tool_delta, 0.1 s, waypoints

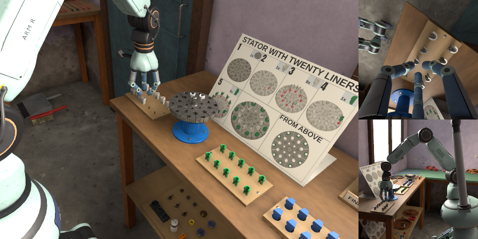R -86 501 829, 0 100 0, 79 0 61, 20, tips 0 -18 147, 16 9 147, -15 9 147. Base. Camera 568, 4 60 80, 100 -7 0

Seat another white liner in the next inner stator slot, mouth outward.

R501500507500500499501t500500500i500500500m500500500 B500500500
